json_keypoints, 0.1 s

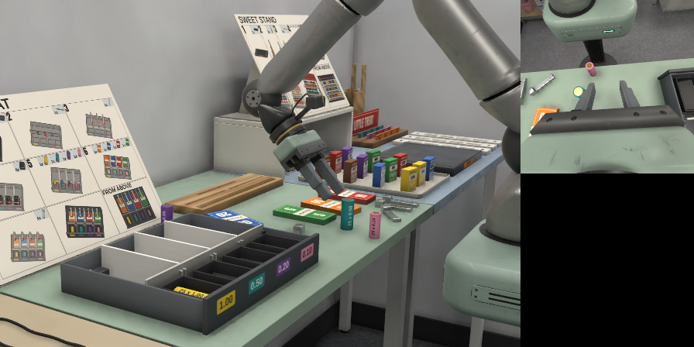R 379 101 91, -70 1 -72, 0 100 1, 45. Base. Camera -153 1290 415, 49 -84 -22, -86 -50 2
{"arm": {"points": [462.2, 99.6, 177.0, 378.6, 68.0, 90.5, 378.8, 133.1, 91.0]}, "base": [0.0, 0.0, 0.000]}

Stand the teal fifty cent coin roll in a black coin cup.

{"arm": {"points": [471.1, 59.2, 168.3, 378.5, 26.5, 92.0, 378.5, 91.6, 91.9]}}
